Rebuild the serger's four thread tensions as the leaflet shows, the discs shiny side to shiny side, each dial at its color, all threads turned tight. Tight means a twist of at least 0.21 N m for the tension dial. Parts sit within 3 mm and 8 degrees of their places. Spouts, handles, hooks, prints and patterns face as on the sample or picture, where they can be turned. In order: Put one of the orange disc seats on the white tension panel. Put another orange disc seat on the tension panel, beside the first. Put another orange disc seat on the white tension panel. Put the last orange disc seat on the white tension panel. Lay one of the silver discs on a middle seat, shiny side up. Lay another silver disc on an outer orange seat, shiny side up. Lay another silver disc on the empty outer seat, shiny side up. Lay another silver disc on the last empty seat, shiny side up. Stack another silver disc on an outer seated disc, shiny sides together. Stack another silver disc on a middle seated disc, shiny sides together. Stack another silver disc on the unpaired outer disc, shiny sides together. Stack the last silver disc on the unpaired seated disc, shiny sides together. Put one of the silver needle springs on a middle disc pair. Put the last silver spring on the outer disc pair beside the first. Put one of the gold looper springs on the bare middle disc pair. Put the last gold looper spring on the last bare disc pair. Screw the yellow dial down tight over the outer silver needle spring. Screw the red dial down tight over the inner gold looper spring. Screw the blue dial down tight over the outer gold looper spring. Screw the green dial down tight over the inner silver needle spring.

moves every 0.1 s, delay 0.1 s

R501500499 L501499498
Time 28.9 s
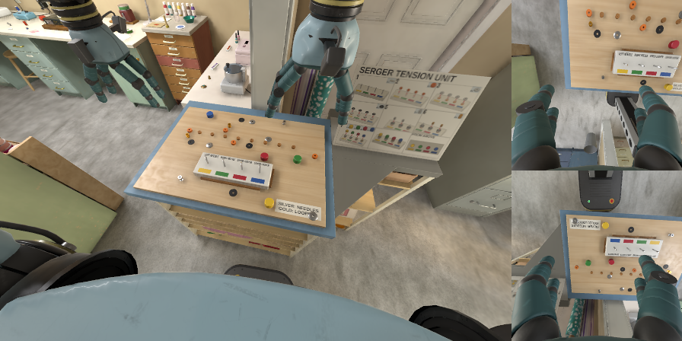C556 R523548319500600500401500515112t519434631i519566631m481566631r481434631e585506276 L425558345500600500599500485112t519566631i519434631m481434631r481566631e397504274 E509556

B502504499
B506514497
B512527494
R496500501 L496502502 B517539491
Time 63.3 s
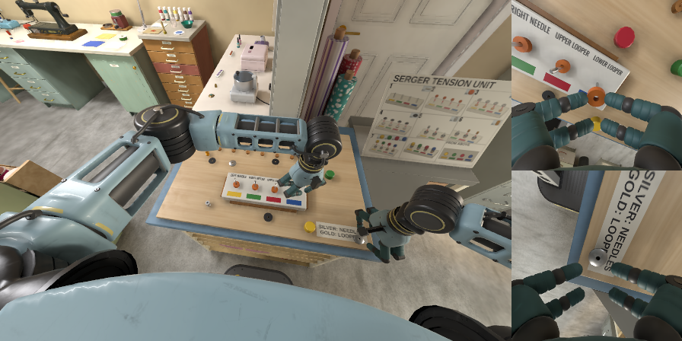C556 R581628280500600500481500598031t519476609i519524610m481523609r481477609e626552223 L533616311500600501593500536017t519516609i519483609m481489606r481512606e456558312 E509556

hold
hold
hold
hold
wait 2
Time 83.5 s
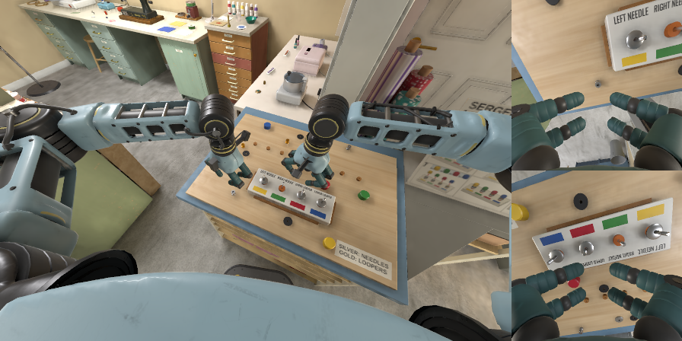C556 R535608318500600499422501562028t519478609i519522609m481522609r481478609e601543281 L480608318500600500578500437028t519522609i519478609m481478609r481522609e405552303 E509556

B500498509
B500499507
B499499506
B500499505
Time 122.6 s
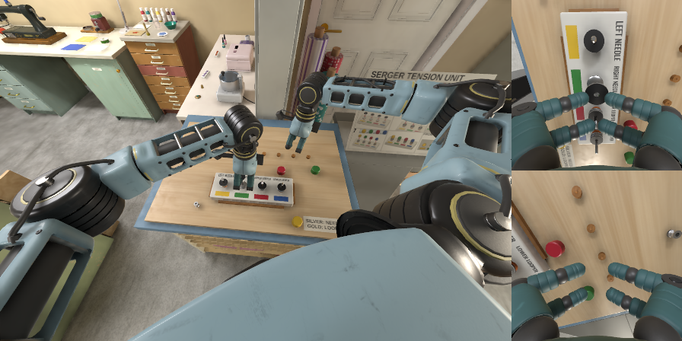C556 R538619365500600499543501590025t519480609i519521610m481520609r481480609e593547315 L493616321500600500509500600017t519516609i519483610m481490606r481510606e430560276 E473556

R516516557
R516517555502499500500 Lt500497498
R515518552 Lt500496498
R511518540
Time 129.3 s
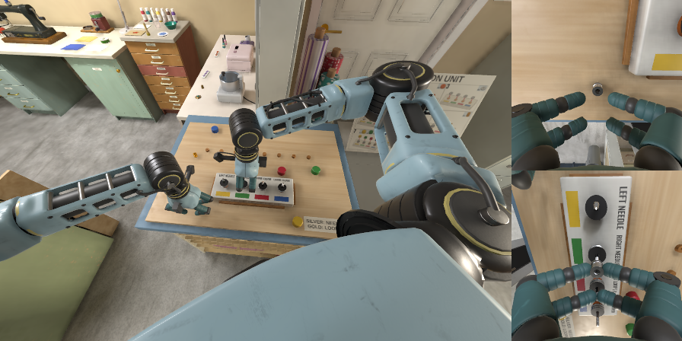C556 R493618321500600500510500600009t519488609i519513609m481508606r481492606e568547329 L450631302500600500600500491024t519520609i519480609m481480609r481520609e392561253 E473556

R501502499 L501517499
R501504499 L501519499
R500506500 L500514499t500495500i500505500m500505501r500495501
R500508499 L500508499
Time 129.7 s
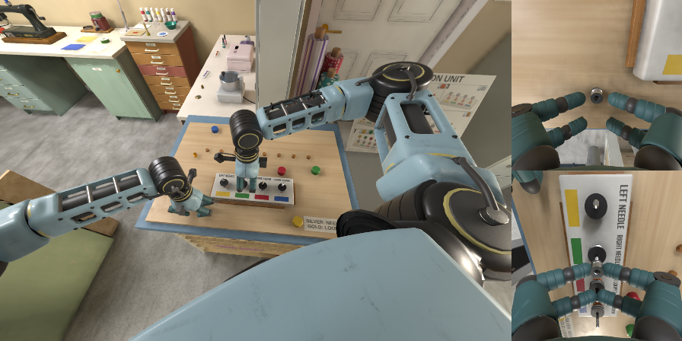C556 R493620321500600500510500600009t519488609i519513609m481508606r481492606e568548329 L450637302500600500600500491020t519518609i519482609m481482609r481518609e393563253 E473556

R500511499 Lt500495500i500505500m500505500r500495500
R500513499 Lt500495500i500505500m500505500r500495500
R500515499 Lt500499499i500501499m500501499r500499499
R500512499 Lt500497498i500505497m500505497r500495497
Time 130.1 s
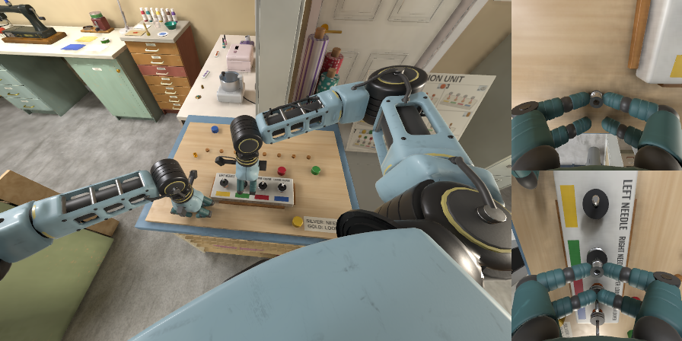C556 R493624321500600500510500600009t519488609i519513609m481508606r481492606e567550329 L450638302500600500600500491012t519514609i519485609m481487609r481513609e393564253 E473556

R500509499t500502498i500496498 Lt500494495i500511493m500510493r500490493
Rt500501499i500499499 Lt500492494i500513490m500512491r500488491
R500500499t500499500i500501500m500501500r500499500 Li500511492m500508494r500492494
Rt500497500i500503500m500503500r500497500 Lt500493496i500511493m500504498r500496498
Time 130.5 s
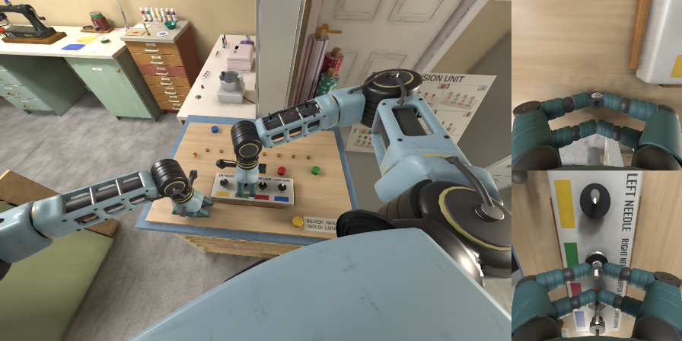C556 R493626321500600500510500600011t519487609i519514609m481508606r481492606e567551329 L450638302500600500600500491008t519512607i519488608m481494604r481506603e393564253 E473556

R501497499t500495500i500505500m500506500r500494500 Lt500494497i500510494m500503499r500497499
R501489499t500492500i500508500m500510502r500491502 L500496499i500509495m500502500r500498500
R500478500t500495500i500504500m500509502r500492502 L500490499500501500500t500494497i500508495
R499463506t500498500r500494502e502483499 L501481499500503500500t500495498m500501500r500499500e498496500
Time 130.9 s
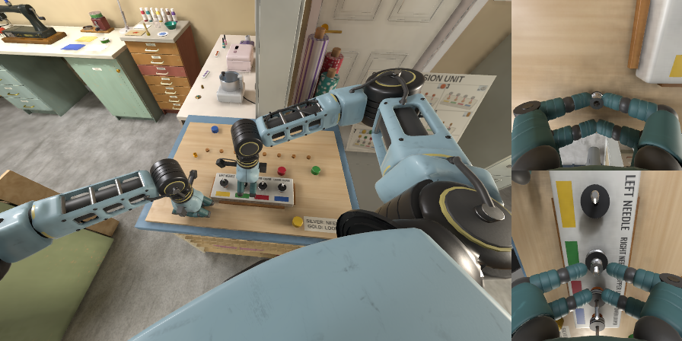C556 R493621321500600500509500600025t519479609i519521609m481517608r481483608e568549329 L450636302500600500600500490009t519512608i519487608m481494605r481506605e393563253 E473556

R497455515m500503501e502480499 L503474501500506500500i500507496e500492503
R495466532m500502501r500498501e498485500 L508470506500511500500t500496498e503487508
R493485547499500499500 L514469511500515501500i500506497m500499500r500501500e510485515
R492505558 L520473516500517501500t500497498
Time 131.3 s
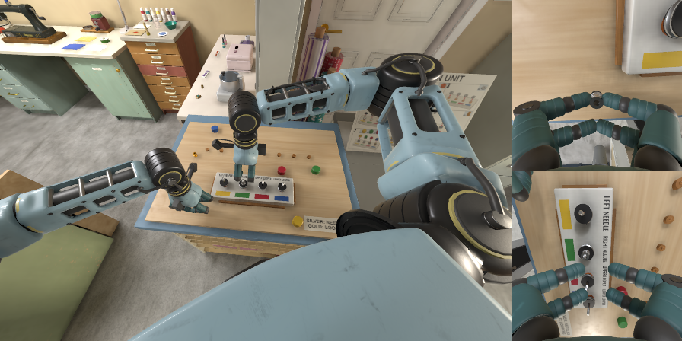C556 R492610331500600500510500600025t519480609i519521609m481520609r481481608e568544329 L452626304500600500598500479009t519512609i519487609m481493606r481507606e394559256 E473556

R492515562 L524477520500517500500i500505497m500499501r500501501
R492521562 L527480522500517500500
R492522561 L528483523500518500500
R491522560 L528486523500518500500
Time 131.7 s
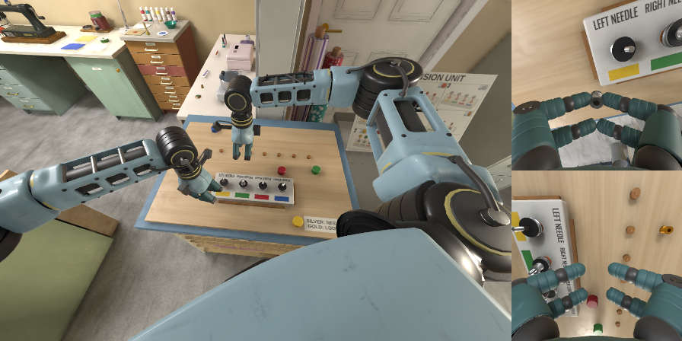C556 R489617353501600498510502600025t519480609i519521609m481520609r481481609e560547330 L461619311500600500591500459009t519513609i519487609m481492606r481508606e402556263 E473556

R491522560e463513503 L527489522500517500500
R491523559e459515500 L522496517501513500500
R492524556e453517497 L515502511501510500500
R494523543 L507504505
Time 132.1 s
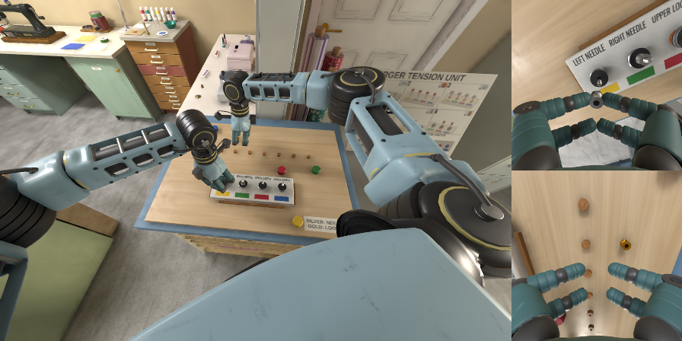C556 R486624374500600498510502600025t519480609i519521609m481520609r481481609e546552331 L469617318499600500582500443009t519513609i519487609m481492607r481508607e411555269 E473556

R496521527
R498514513
R499507504
R500502500
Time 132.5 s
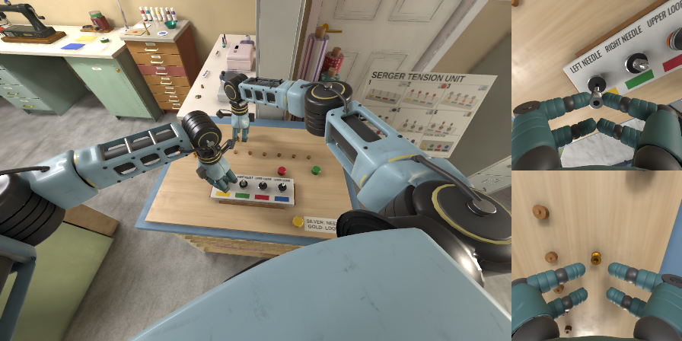C556 R485630382500600499510501600025t519480609i519521609m481520609r481481609e538557329 L470618319499600500581500442009t519513609i519487609m481492607r481508607e412555270 E473556

hold
hold
hold
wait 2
R500507497 L500500499
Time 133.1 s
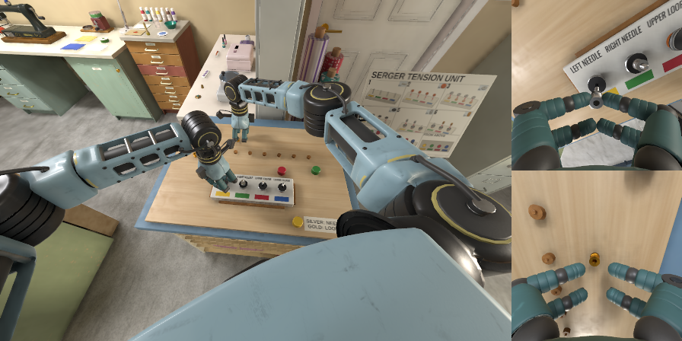C556 R485631382500600500510500600025t519480609i519521609m481520609r481481609e538557329 L470618319499600500581501442009t519513609i519487609m481492607r481508607e412555270 E473556

R499515496 L500501499
R499518496 L500504500
R500514497t500505500i500495500m500495500r500504500 L500506499
R501508498 L500508499
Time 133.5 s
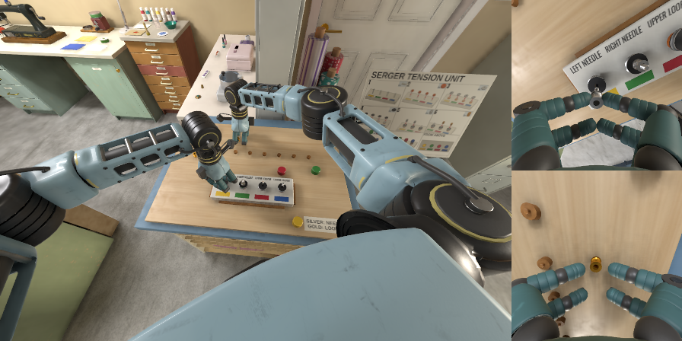C556 R484636381500600499509501600024t519480609i519520609m481520609r481481609e536560328 L470619319499600500581501442009t519513609i519487609m481492607r481508607e412556270 E473556

Rt500505500i500495500m500495500r500505500 L500510498
Rt500505500i500495500m500495500r500505500 L500513498
R500499498t500504500i500495500m500496500r500504500 L500515498
Rt500502498i500497498m500497498r500503498 L500513499
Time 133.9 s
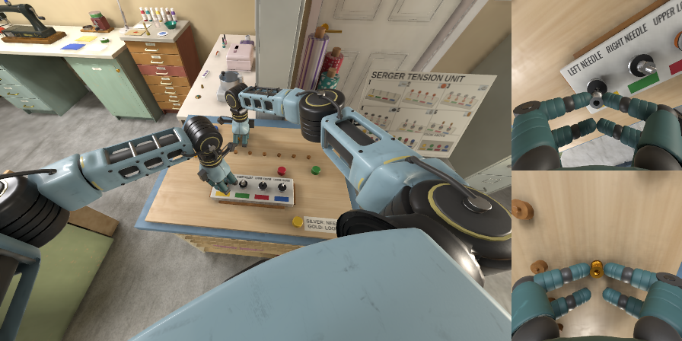C556 R485637381500600500510500600012t519487609i519515609m481514609r481486609e536561328 L470623319499600500581501442009t519513609i519487609m481492607r481508607e412558270 E473556

Rt500505496i500491494m500492495r500507495 L500509499t500498499i500504497
Rt500508494i500487490m500489491r500511491 Lt500499500i500501499
R500498498t500507496i500489492m500491494r500508494 L500500499t500501500i500499500m500499500r500501500
R500493497t500507496i500489493m500495498r500505498 Lt500503500i500497500m500497500r500503500
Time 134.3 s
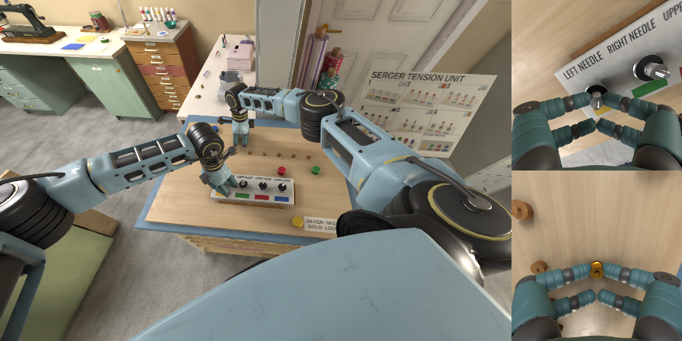C556 R485637381500600500510500600008t519488608i519513608m481506604r481494603e536561328 L470626319499600500581501442011t519513609i519486609m481492607r481508607e413559270 E473556

R502487495t500506497i500490494m500497500r500503500 L500497499t500505499i500495499m500494500r500506500
R507481483i500491495m500498500r500502500 L499490499t500510499i500490499m500488501r500512501
R512479469t500505498i500492496m500499500r500501500 L498480499t500507500i500494500m500489502r500511502
R518478454t500504498i500493496m500500499e551479505 L493467500t500503501
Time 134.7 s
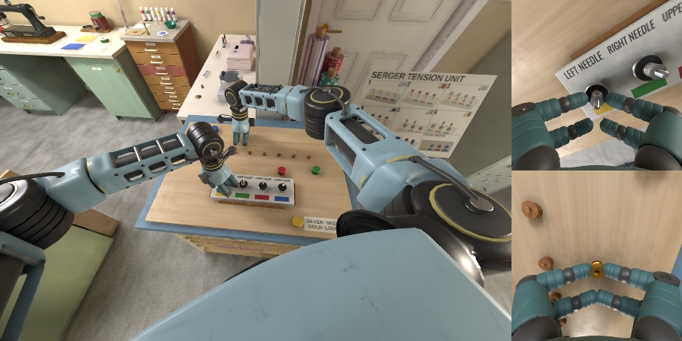C556 R486633378500600500509500600009t519488608i519513609m481506605r481493605e545557330 L470624319500600500581500442025t519521608i519479609m481484607r481516607e413557269 E473556

R522480445500500500500t500503498i500494496m500501500r500499500 L484459501
R524481441i500495497r500499501 L469464503m500498501r500502501
R524482440t500503499m500501501r500498501 L458476505499500499500
R523483440 L458488506
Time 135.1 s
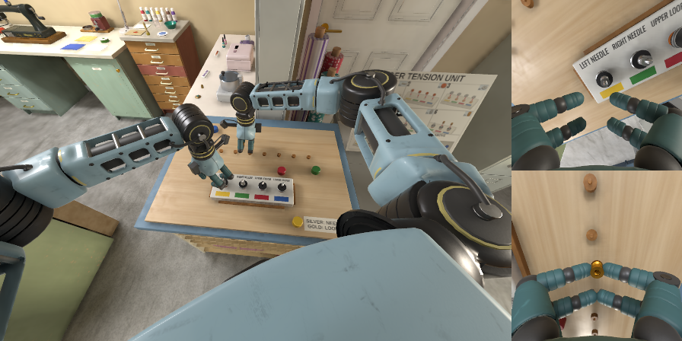C556 R494625358500600502509498600009t519488609i519513609m481507606r481492606e563550330 L461611321500600500581500442028t519522609i519478609m481479609r481521609e406552267 E473556

R523483440e537490490 L466496505e489499493
R524483440t500503498m500501500e534491489 L480498502e494500496
R525483440e531493488
R524485441i500496497e529495487 Le499500499
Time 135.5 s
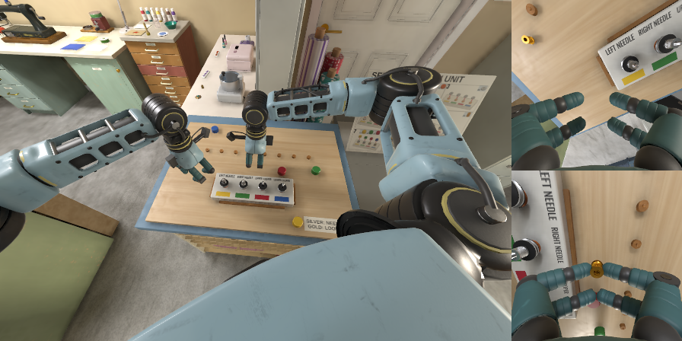C556 R501620340500600502509499600009t519488609i519513609m481508606r481491606e577548326 L452610322501600499581499442028t519522609i519478609m481478609r481522609e403552264 E473556

R522487444e526498488
R517495455i500495497e518501492
R512502468m500499500e511502494
R506504483r500501500e505500497
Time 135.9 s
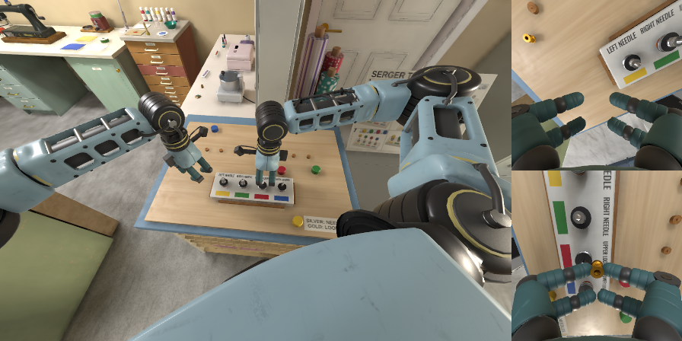C556 R508617322500600501509499600010t519488609i519513609m481508606r481491606e584547322 L452610323500600500581499442028t519522609i519478609m481478609r481522609e402551264 E473556

R503503492499500500500
hold
hold
hold
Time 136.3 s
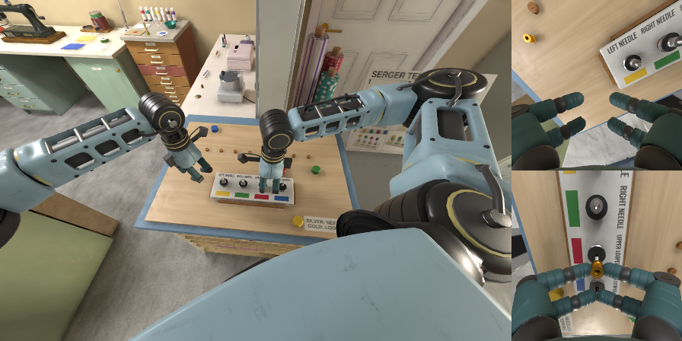C556 R510617319500600500509500600010t519488609i519513609m481508606r481492606e585547322 L452609322500600500581499442028t519522609i519478609m481478609r481522609e402551264 E473556

hold
hold
Rm500501500r500499500
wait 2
R499501499
R499502499
R499504499m500499500r500501500
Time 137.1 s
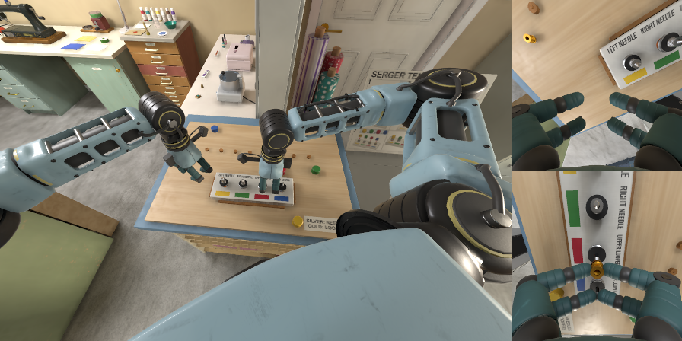C556 R509618320500600500509500600010t519488609i519513609m481508606r481491606e584547322 L452609322500600500581499442028t519522609i519478609m481478609r481522609e402551264 E473556

R500506499
R500508499
R500510499
R500513498
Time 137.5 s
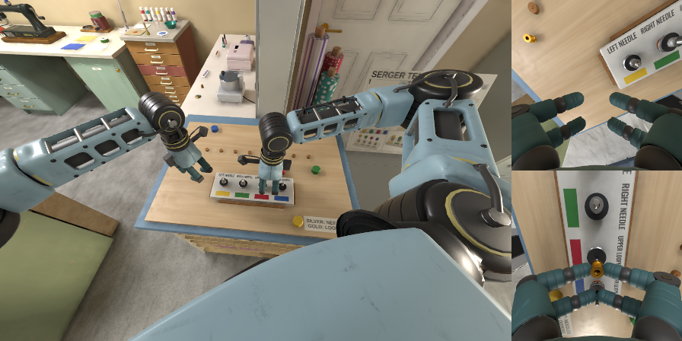C556 R510620320500600500509500600010t519488609i519513609m481508606r481492606e584548322 L452609322500600500581499442028t519522609i519478609m481478609r481522609e402551264 E473556

R500515498
R500513499
R500509499m500501500r500499500
hold
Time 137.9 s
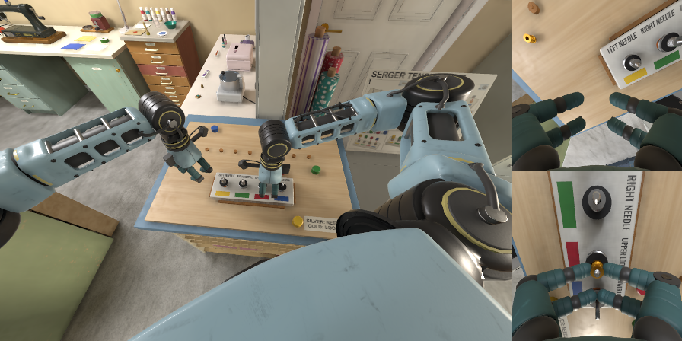C556 R510625320500600500509500600010t519488609i519513609m481508606r481492606e583550322 L452609322500600500581499442028t519522609i519478609m481478609r481522609e402551264 E473556

hold
hold
Rm500499500
Rr500501500
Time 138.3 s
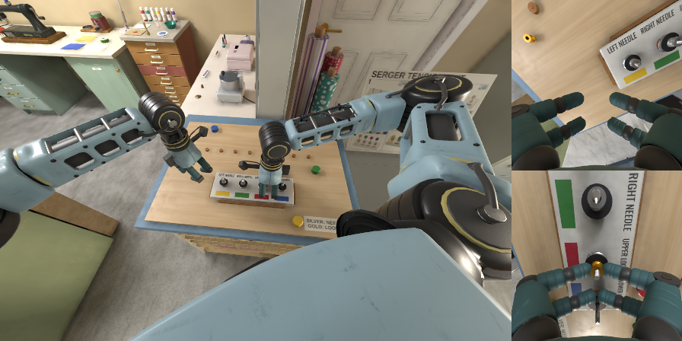C556 R510625320500600500509500600010t519488609i519513609m481508606r481491606e583550322 L452609323500600500581499442028t519522609i519478609m481478609r481522609e402551264 E473556

Rt500501499i500497499
R499499499t500499500i500501500m500501500r500499500
R499498499t500498500i500503500m500503500r500497500
Rt500496500i500505500m500506500r500495500
R500494499t500491500i500509500m500511501r500489501
R500487498i500506500m500511502r500490502
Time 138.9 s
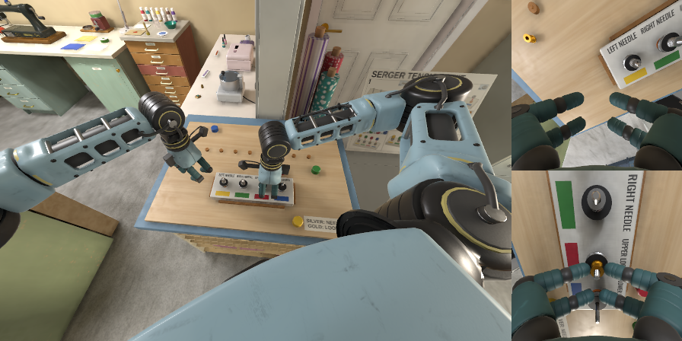C556 R510625320500600500509500600020t519482609i519519609m481513607r481486607e583550322 L452609322500600500581499442028t519522609i519478609m481478609r481522609e402551264 E473556

R500476498t500496500r500492502
R500465499t500499500
R500463499m500502501
R500468499
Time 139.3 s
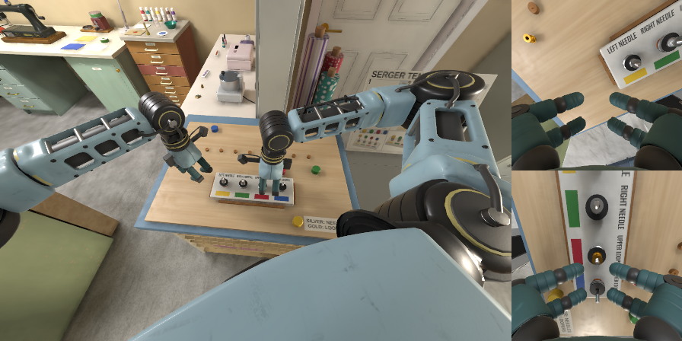C556 R510615319499600500509500600028t519478609i519522609m481521608r481479609e585546321 L452609322500600500581499442028t519522609i519478609m481478609r481522609e402551264 E473556

R499479499
R499489499m500501500
hold
hold
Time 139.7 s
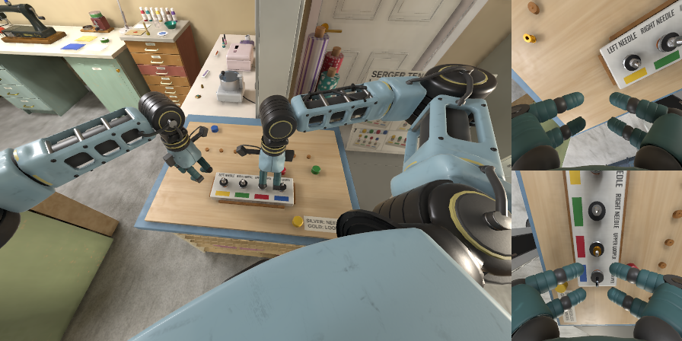C556 R509609319500600500509500600028t519478609i519522609m481522609r481479609e586545321 L452609322500600500581499442028t519522609i519478609m481478609r481522609e402551264 E473556

hold
B500501498
B500502490
L499500499 B501505479
B501507468
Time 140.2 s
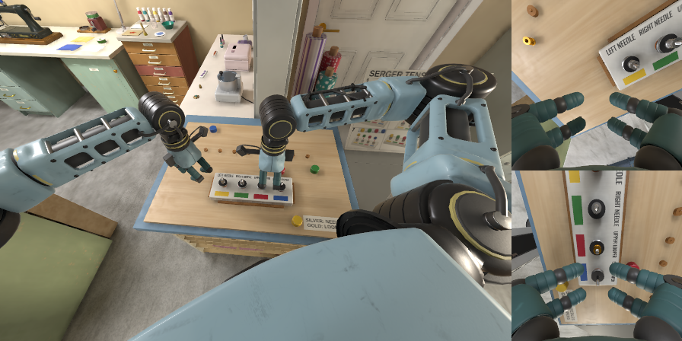C556 R509609319500600500509500600028t519478609i519522609m481522609r481479609e585545321 L452609323500600500581499442028t519522609i519478609m481478609r481522609e402551264 E473556

B501510458
B501512448
L500499498 B502514440
B503515434
